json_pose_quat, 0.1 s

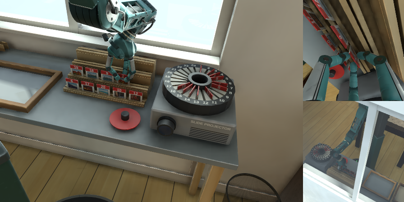R 396 161 86, 0 0 -100, 88 -48 0, 21, tips 0 -19 153, 16 9 153, -17 10 153. Base. Camera -99 -412 591, 59 50 -63, 69 -72 7
{"arm": {"position": [0.396, 0.161, 0.086], "rotation": [0.001, 0.861, 0.508, 0.000], "gripper": 0.021, "thumb": [0.000, -0.019, 0.153], "index": [0.016, 0.009, 0.153], "middle": [-0.017, 0.010, 0.153]}, "base": [0.000, 0.000, 0.000]}

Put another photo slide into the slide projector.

{"arm": {"rotation": [0.001, 0.861, 0.509, 0.000], "gripper": 0.013, "thumb": [0.000, -0.014, 0.153], "index": [0.011, 0.006, 0.153], "middle": [-0.012, 0.007, 0.153]}}
